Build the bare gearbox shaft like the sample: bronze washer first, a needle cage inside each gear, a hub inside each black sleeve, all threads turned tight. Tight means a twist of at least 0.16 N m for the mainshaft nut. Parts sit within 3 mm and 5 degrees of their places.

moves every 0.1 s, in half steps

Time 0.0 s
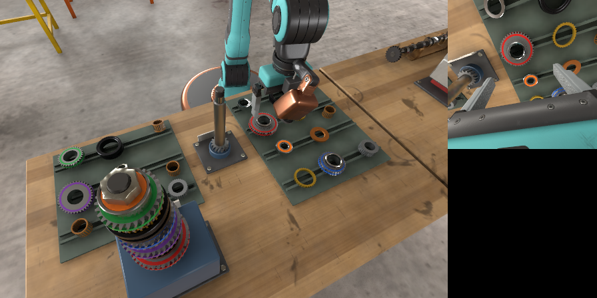C555 R536616365500600500594500534110

R500498503500500500460
R514496503501496501500
R537492503504488501500
R559490503507472504500
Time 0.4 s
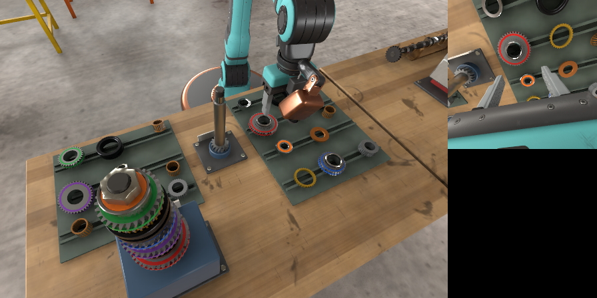C555 R539616365499600502592500538070

R571488503513454507500
R574488503517438511500
R572488501520428514500
R569490501518424516500
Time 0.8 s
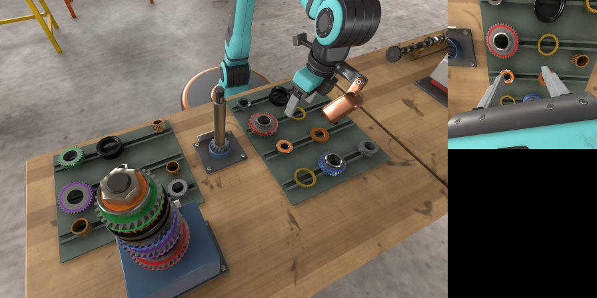C555 R552614365490599509572501569070

R565492500516422518500
R561496498513422521500
R561502496513422524500
R561512496510422524500
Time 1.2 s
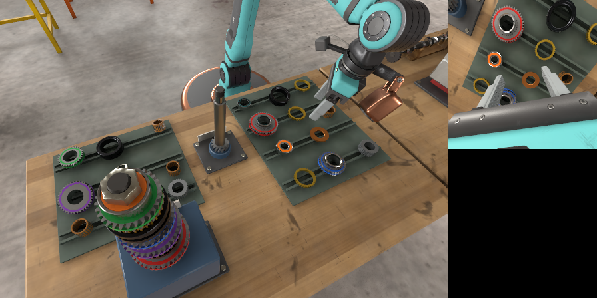C555 R563614364472596509532500595070

R558526496507422524500
R547542496503428523500
R534552497500434523500
R520554497497450517500
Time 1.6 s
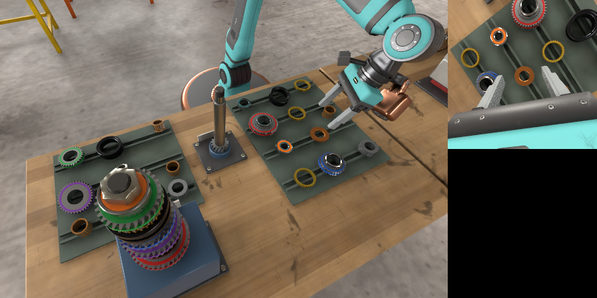C555 R571622363458590496489500599070

R511548500499466510500
R503534500499484504500
hold
hold
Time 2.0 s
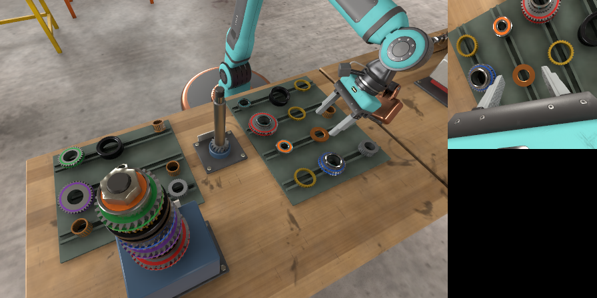C555 R572628363455589490478500598070

hold
R499498501
hold
hold
R497496503
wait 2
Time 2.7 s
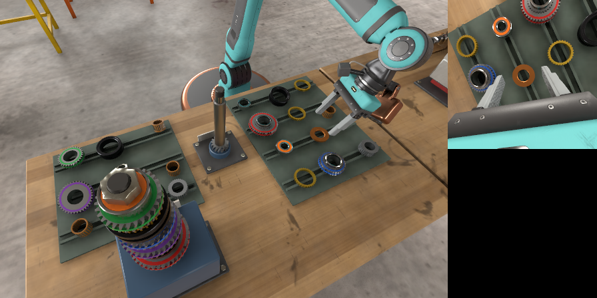C555 R572627363456589490478500598070

hold
R499502501
R499520499
R501542496
R501556496
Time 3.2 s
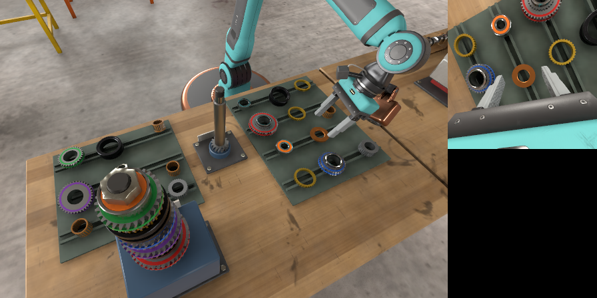C555 R572631362456589490478500598070

R501558499499498499500
R499544501
R497530503
R499514501
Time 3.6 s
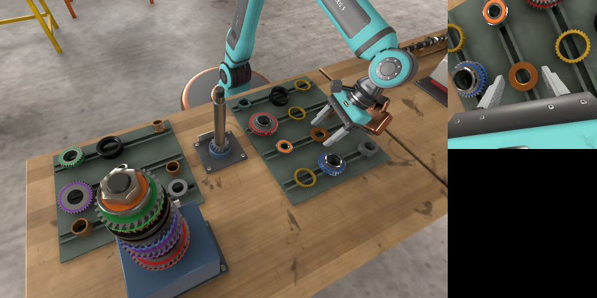C555 R572639362456589489478500597070

hold
hold
hold
R499498501501500499460
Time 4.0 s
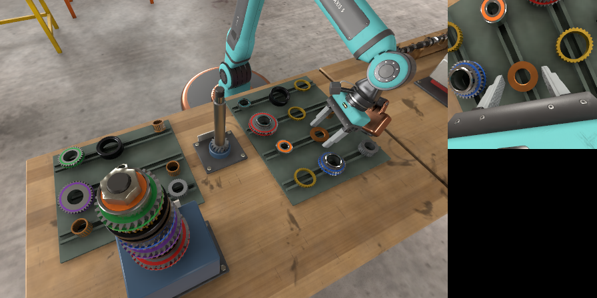C555 R572641362456589489478500597070

R499498501501500499460
R499498501500500500460
R499496501500500500490
R499492501500500500490
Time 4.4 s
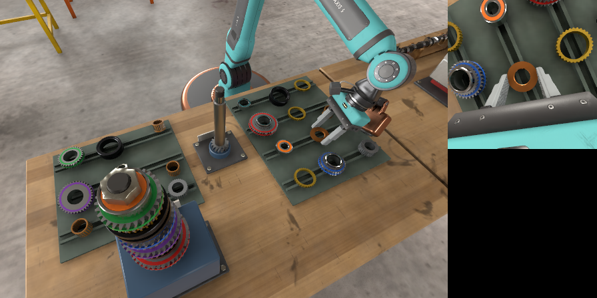C555 R572641362456589490478500597051

R496472501500502500490
R489448500500504500500
R472416497500510500500
R452394492500518500500
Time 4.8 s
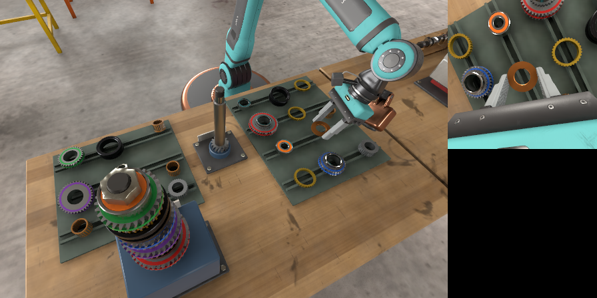C555 R570631362456589492481500598051

R428382487499526501500
R407380483500534503500
R392384480500538503500
R385390479500540503500
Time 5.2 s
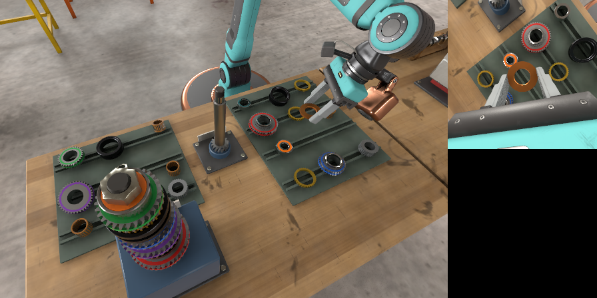C555 R554611358455589500501500600051

R381394478500542503500
R377400479500542503500
R373404478500542503500
R368412479500540503500
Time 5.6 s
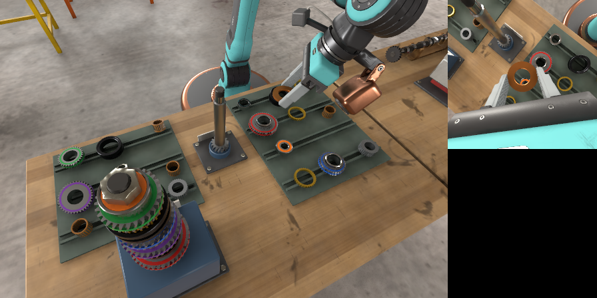C555 R532594354456589512526500597051

R363420479500538503500
R360434479500536503500
R367452481500530503500
R381472483500522503500
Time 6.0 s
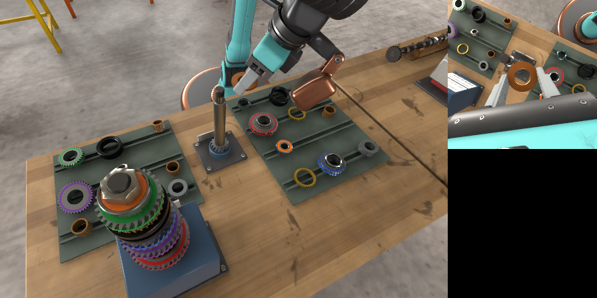C555 R512584351459589520544500590051

R411490488500514503500
R441500492
R470502496
hold
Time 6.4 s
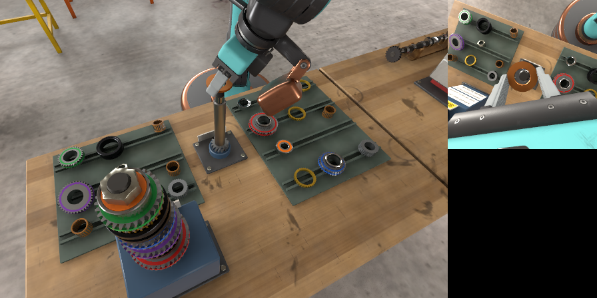C555 R498583349459589523550500587051

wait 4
R503496503
R504496504
hold
hold
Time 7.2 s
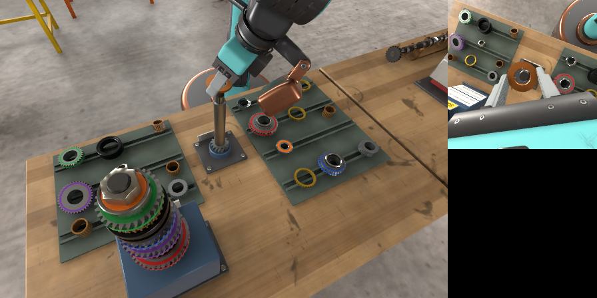C555 R499583349459588523549500587051

hold
R503510503494500489500
R503522503487502476500
R501532504482502468500
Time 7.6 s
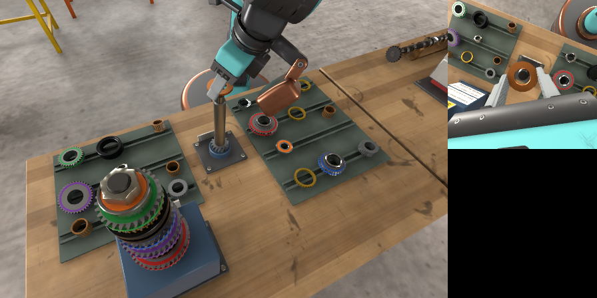C555 R499585349464591520549500587051

R500534506480500466500
R501536504487500476500
R500534503493500487500
R501528501
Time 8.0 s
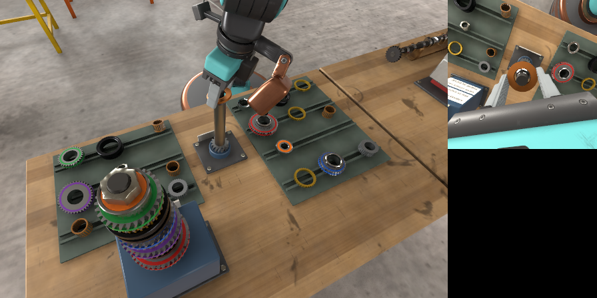C555 R499592349479597512550500587051

R500522503
R500512503
R501506501
R504500501503500506500
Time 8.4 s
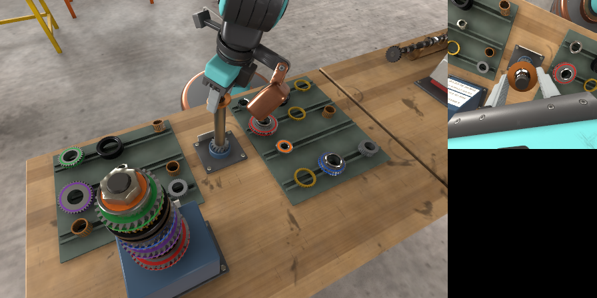C555 R499595349479597512550500587051

R506498500506500511500
R506498500513500521500
R504500501516500527500
R504502501516500527500
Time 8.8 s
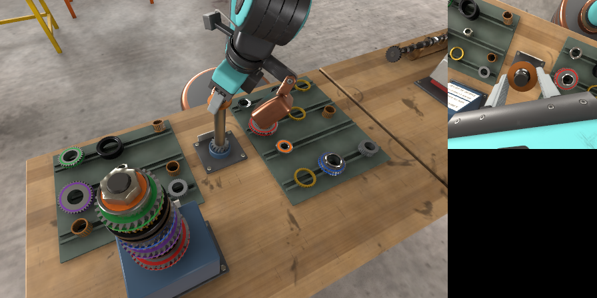C555 R499596349467592520550499587051

R503504503511500523500
R501510501506500514500
R501518501503500508500
R500544503506500508500
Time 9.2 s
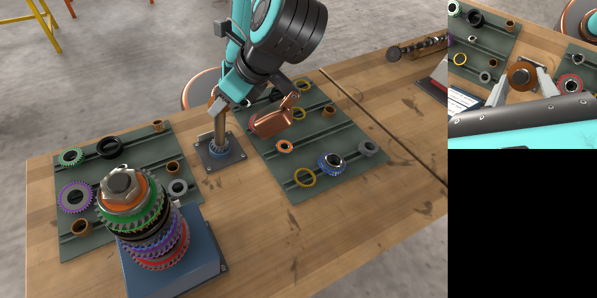C555 R499598349459588524550500586051

R500570503509498514500
R500590503511498520500
R503596503513500524500
R501598501513500524500
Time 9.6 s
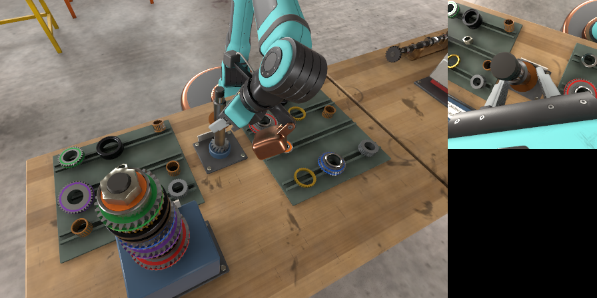C555 R499611349450582529550500587052

R501604501513500521500
R501594501509500514500
R501582501
R501558501
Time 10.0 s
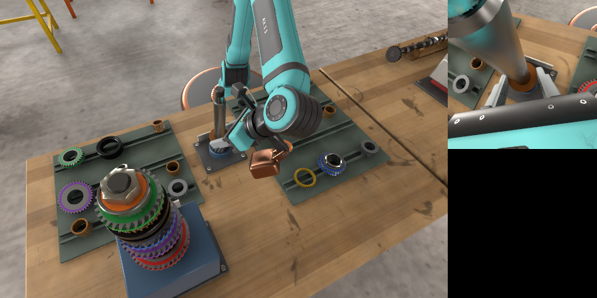C555 R499628349442574534550500586052

R501544501
R501524501
hold
hold
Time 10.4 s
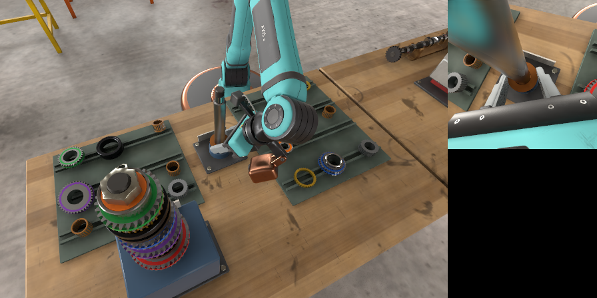C555 R499632349442574533550500587051

R501502501501500499516
hold
hold
hold
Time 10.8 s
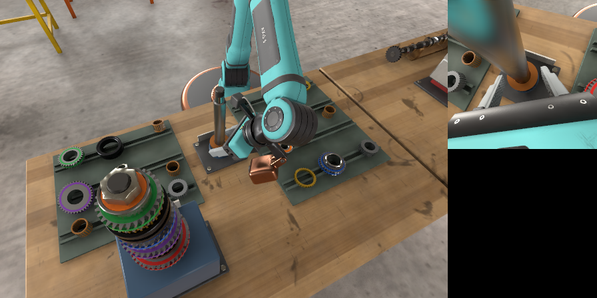C555 R499633349442574534550499587068

R503492503
R523482494497500500500
R549470487499498499500
R582458488497496497500
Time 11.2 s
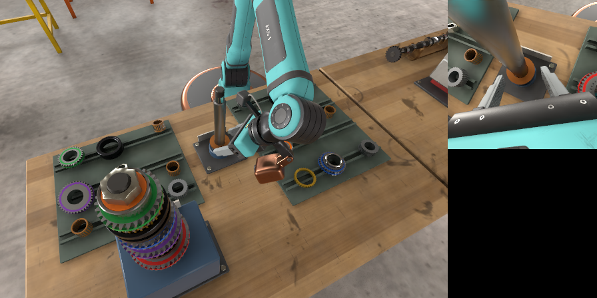C555 R504630348442575533550500587068

R607454497497494494481
R629458518494492492500
R643468541494490489500
R649480560493488487500
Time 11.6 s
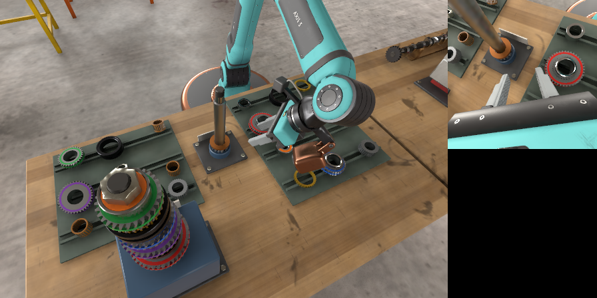C555 R523624349444578529546500589049

R647490573493488484500
R644498582493488484500
R642504584494488483500
R640506589496488484500
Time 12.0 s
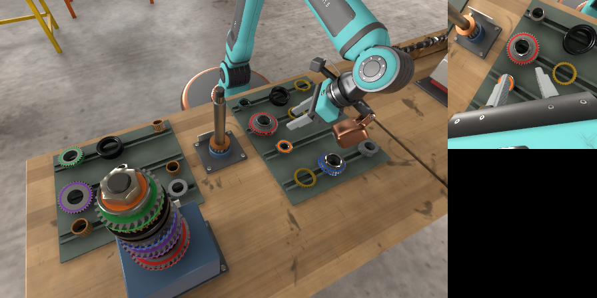C555 R551624364449584520538500593049

R640504589496488484500
R639502590494490486500
R635500589496490487500
R613504576497492489500
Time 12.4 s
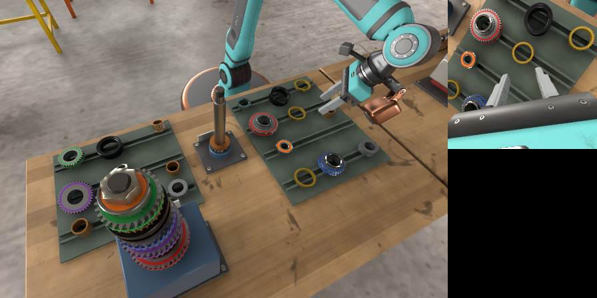C555 R572624377454587515532501595049

R586508561
R551510537
R524510518
hold
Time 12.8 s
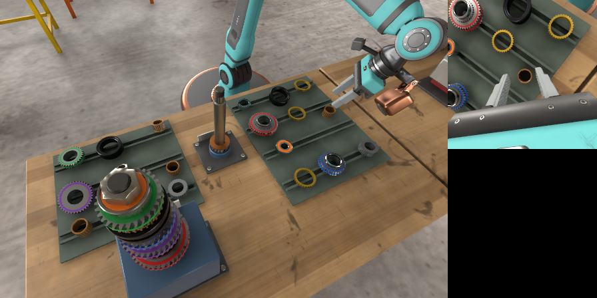C555 R584626385456589513530500595049

hold
R499498501
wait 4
R496498501
hold
hold
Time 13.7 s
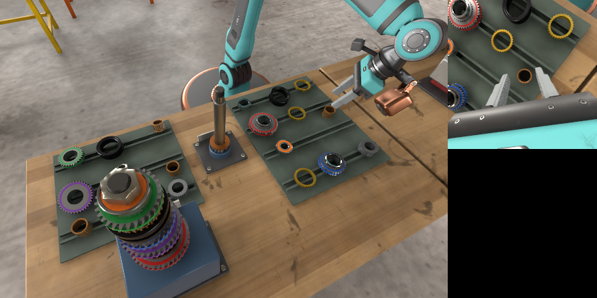C555 R584626385456589514530500595049

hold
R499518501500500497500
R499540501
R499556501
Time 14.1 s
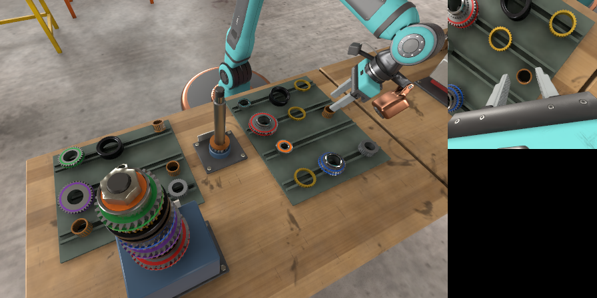C555 R584629385457589514530500595049

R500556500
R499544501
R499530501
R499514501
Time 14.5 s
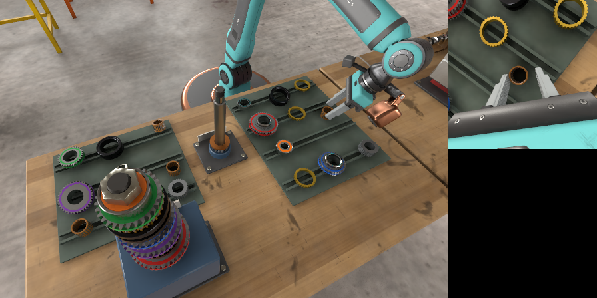C555 R584638385457589514530499595049

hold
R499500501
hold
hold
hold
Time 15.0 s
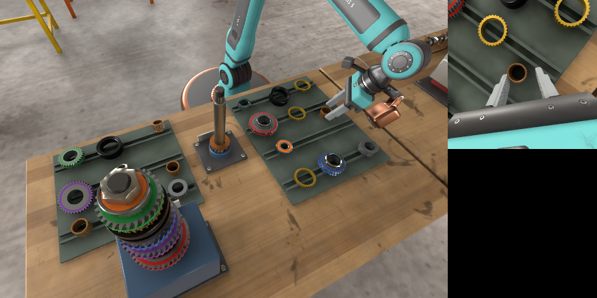C555 R584639385457589514530500595049

R497472500
R494446500
R486422497
R480422494499500501500
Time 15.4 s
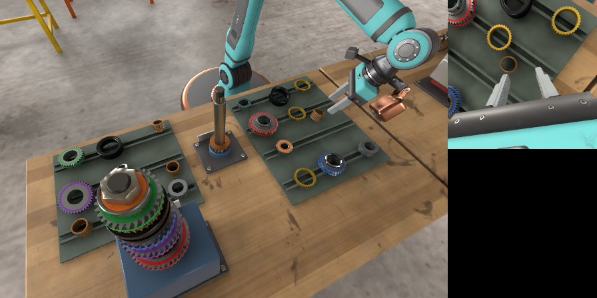C555 R584632385458590514530500595049

R483448494
R489480497
hold
hold
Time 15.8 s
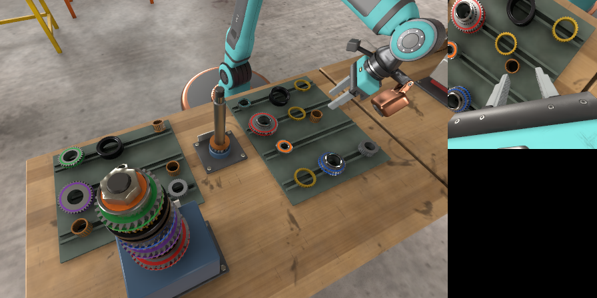C555 R581626384457589513530500595049

hold
R499498501
hold
R497498500
R487498496500496500500
R475498492500492500500
R463498486500484500500
